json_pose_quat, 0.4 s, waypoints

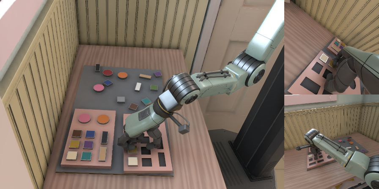R 623 222 28, -9 2 -100, 99 -14 -9, 20, tips 23 28 129, 23 82 128, 8 52 89, -13 48 79. Camera 781 713 706, -21 -73 -65, -98 20 9
{"arm": {"position": [0.623, 0.222, 0.028], "rotation": [0.037, -0.753, -0.656, 0.029], "gripper": 0.020, "thumb": [0.023, 0.028, 0.129], "index": [0.023, 0.082, 0.128], "middle": [0.008, 0.052, 0.089], "ring": [-0.013, 0.048, 0.079]}}

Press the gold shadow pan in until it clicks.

{"arm": {"position": [0.621, 0.222, 0.011], "rotation": [0.041, -0.752, -0.657, 0.037], "gripper": 0.021, "thumb": [0.022, 0.029, 0.129], "index": [0.022, 0.085, 0.132]}}
